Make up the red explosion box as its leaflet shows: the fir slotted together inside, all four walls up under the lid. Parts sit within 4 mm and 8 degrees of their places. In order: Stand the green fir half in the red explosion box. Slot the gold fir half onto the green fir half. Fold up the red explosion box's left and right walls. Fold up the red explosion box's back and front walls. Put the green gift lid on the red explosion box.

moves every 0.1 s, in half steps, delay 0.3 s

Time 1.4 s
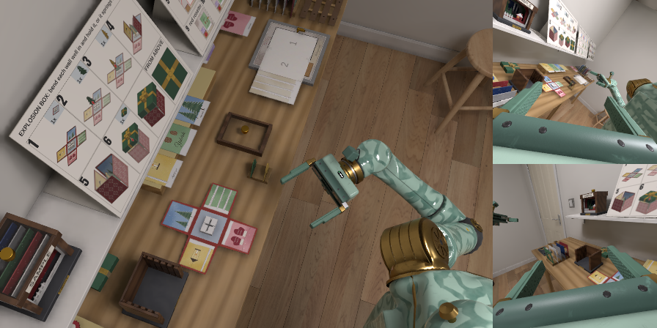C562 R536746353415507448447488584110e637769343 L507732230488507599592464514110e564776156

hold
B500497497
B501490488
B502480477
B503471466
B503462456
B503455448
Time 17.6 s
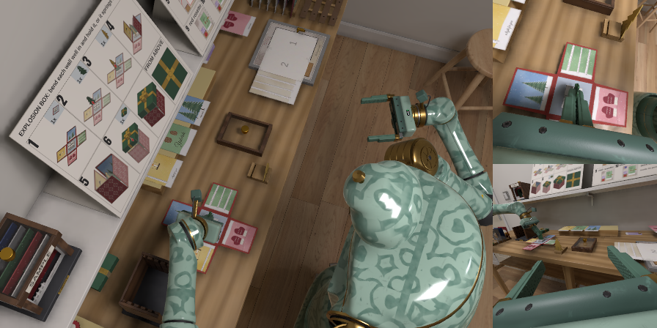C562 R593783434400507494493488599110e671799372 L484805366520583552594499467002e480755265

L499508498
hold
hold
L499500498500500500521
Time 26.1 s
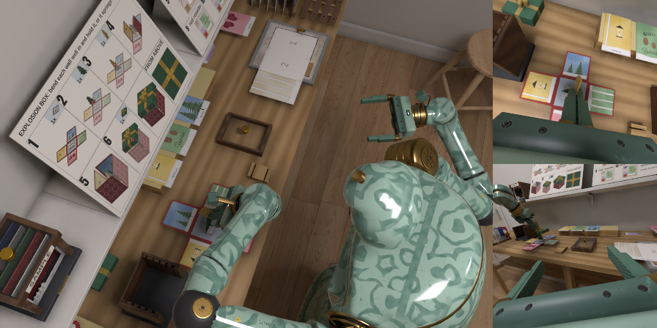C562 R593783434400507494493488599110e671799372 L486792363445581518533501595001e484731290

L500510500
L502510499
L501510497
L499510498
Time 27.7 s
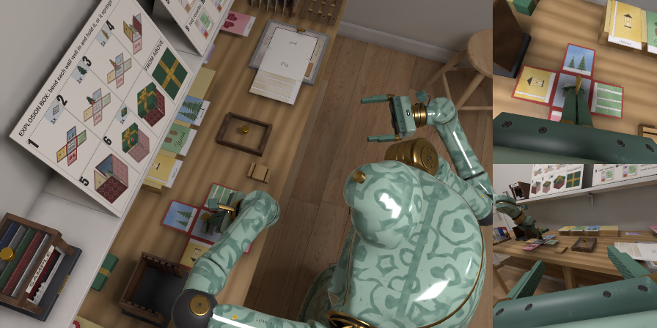C562 R593783434400507494493488599110e671799372 L486801363445581519533501594001e483737291

L500510500e501496504
L500510500e505488507
L502508499e505488507
L502508499e501496502
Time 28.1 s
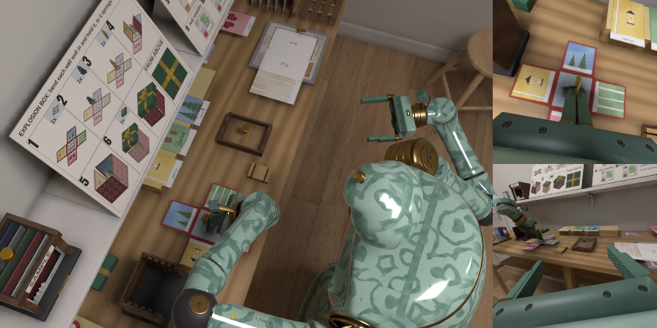C562 R593784434400507494493488599110e671799372 L486803363445581518533501595001e483738292

L500510500e499504503
L500510500e498506501
L500510500e501502504
L502508499e501500504
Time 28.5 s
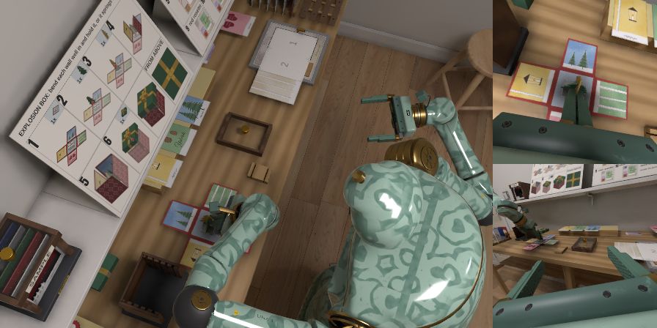C562 R593784434400507494493488599110e671799372 L486806363445581519533501594001e484737293

L502506499e497506499
Le497506497
hold
hold
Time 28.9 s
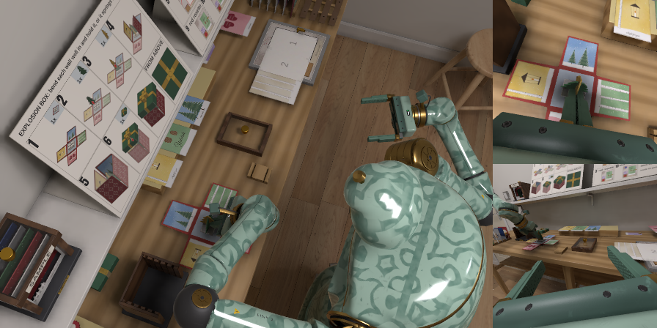C562 R593784434400507494493488599110e671799372 L487808363445581519533501594001e484737293

L499502498500500500500
R494500502501498502500
R486498503501496504500
R474498505503494503500e500506525
R462498505504494505500e499506534
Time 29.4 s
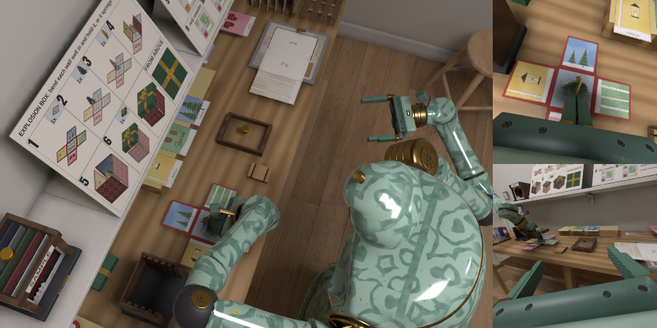C562 R593783434400507494493488599110e671799372 L487808363445581519533500594001e484738293

R451498507505492507500e497508546
R443496506507488508500e496512554
R432494501510486509500e491512565
R420494496510486509500e487510572
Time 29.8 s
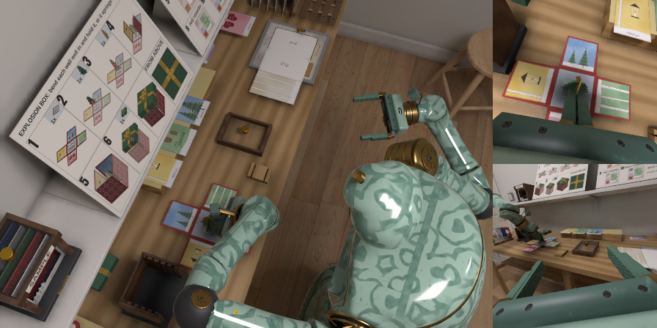C562 R587783436401503489489486598110e671800377 L487808363445581519533500594001e484738293

R412494491510484509500e484506582
R407494484510484509500e479502590
R404494475511482507500e475498596
R401496465512482504500e468490601
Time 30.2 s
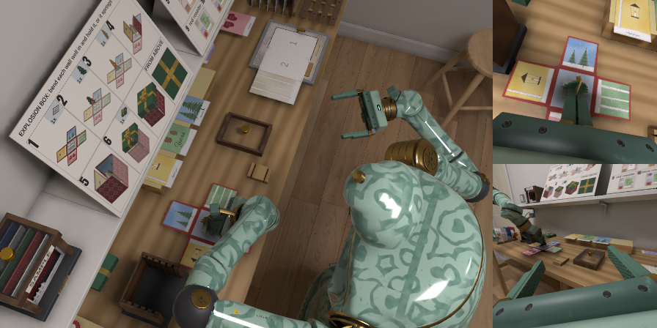C562 R571782436402498479480478595110e669803391 L487808363445581519533500594001e484738293

R401500454514482504500e460482603
R406508444513480502500e452476604
R413514435514476497500
R427516432513474495500
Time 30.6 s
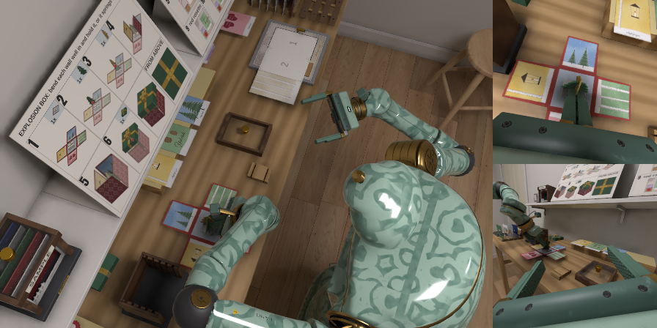C562 R550781430406495465468469590110e663803412 L487808363445581519533500594001e484738293

R444514433509470495500e428500561
R458510436506468492500e426516541
R469506441505466490500e422522530
R474502445506466487500e418520527
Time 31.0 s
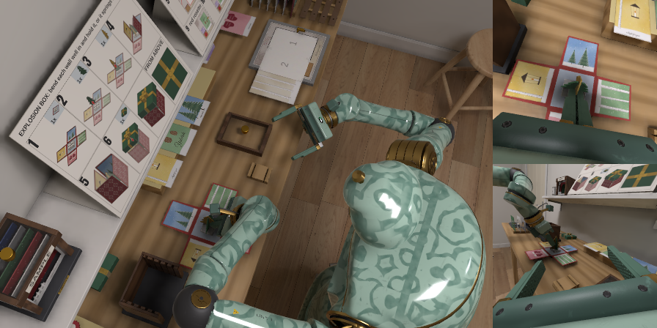C562 R532784416415500448452462579110e651798433 L487808363445581519533500594001e484738293

R478500449509466484500e415516524
R480500450510466481500e411510523
R481500452514468480500e409500524
R481502458518472479500e409490526
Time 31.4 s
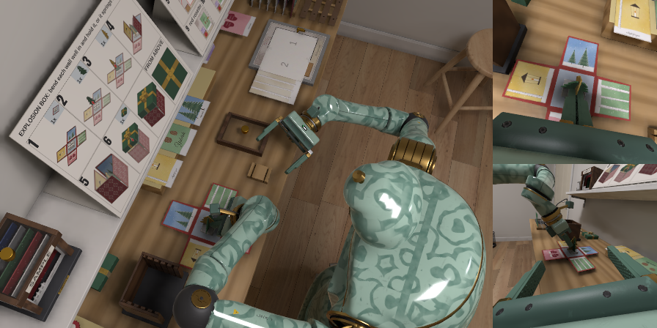C562 R525785404430508429431464563110e635802440 L487808363445581519533500594001e484738293

R484502466522474477500e409482524
R486502471525476476500e411474523
R486500478527482475500e414464522
R486498486529486475500e422458519
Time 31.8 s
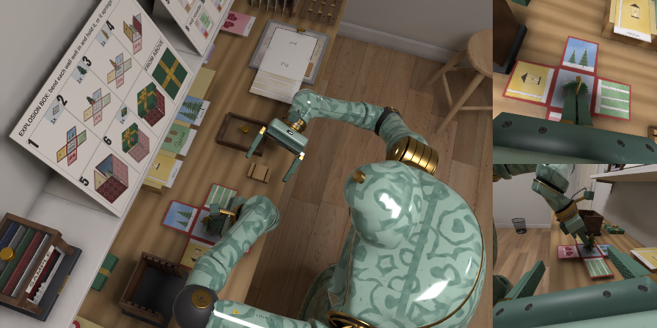C562 R521786394451526417414470541110e616803445 L487808363445581519533500594001e484738293

R489496493532490476500e426452518
R489494500532494476500e431446516
R489492506532498478500e439444513
R489488510533502480500e445442511
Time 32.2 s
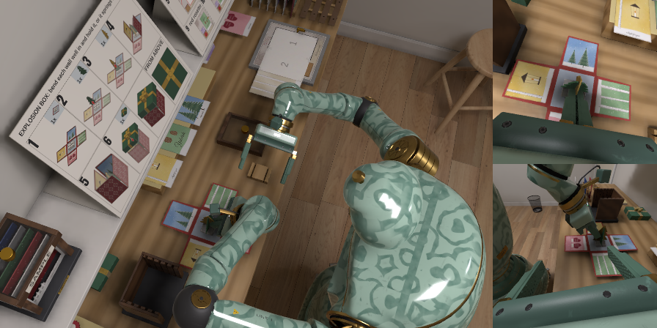C562 R518786390469550419405480524110e597796449 L487808363445581519533500594001e484738293

R492486513531504480500e452442509
R493484515530508483500e458442506
R493482517529510486500e465446504
R496482518527510486500
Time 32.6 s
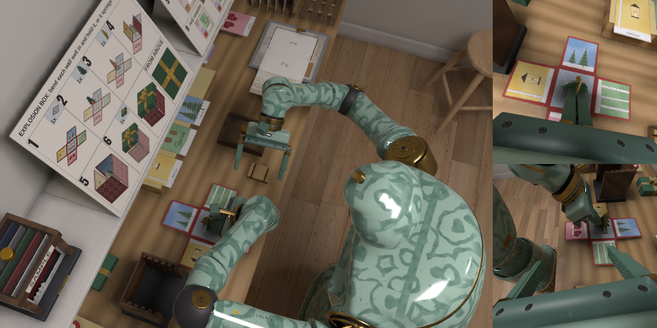C562 R516784391480572433402491519110e584785452 L487808363445581519533500594001e484738293

R496482518523510488500
R497482516520510491500
R496484514517510494500
R498486511515508495500
